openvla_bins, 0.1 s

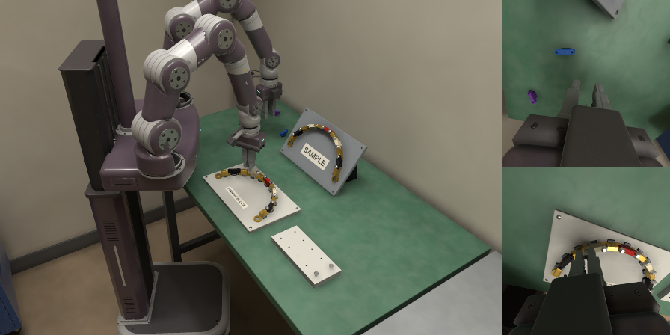R -7 -13 1456, -1 81 58, 88 28 -38, 10. L 64 -206 1651, -1 81 59, -77 37 -52, 26. Base. Camera 1753, 1 -81 -59

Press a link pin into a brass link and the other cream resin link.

128 130 130 128 128 128 0 128 128 128 128 128 128 71 128 128 128
